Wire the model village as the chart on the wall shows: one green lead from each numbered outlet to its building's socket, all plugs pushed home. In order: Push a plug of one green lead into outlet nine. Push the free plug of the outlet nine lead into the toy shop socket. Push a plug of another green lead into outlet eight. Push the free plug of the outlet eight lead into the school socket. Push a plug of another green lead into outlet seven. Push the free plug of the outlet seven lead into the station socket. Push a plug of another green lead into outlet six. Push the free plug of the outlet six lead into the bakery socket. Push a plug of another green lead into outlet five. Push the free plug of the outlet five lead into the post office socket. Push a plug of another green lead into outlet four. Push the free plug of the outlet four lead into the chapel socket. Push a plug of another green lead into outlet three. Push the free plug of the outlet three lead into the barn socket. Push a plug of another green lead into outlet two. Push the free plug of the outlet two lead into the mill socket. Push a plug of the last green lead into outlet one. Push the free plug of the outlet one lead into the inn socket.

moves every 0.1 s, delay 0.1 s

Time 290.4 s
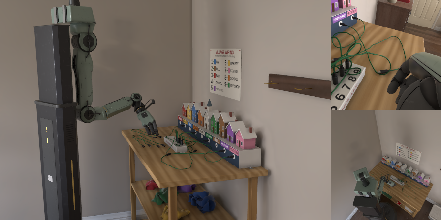C510 R479633800539592508520500402023t522527629i522586630m508552590r487548580e380591770

R486524511
R495515504
R499507501
hold
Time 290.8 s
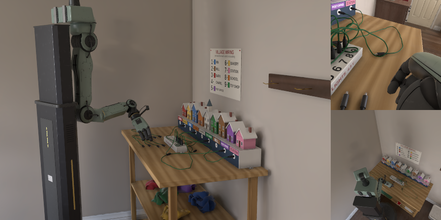C510 R474642804539592508520500402023t522527629i522586630m508552590r487548580e379591769

hold
R504501500500504500500
R509503500500509500500
R513505501500514500500
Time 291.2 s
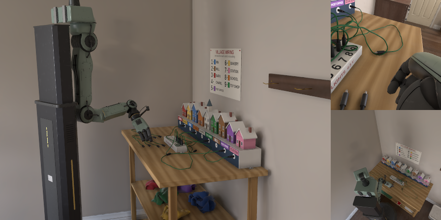C510 R475643804539592506516500401023t522527629i522586630m508552590r487548580e382591772

R516506502500517500500
R517506501500518501500
R516508500500517501500
R514513501500512500500
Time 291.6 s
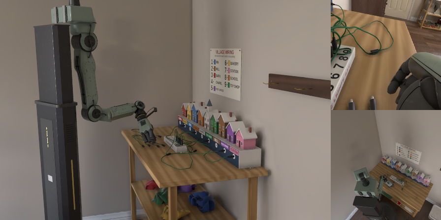C510 R482645804539592497491500400023t522527629i522586630m508552590r487548580e394591782

R510518500
R505514500500501500500
R501508500
R500503500500500500500
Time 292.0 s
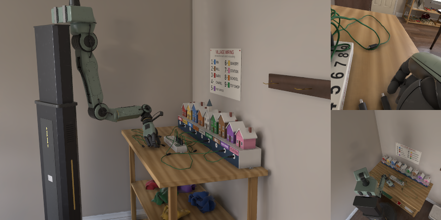C510 R485652804538592493483500402023t522527629i522586630m508552590r487548580e398590785

R500501500
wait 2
R500501500t500504500i500497501
Rt500507500i501494501
Rt500510500i501491501
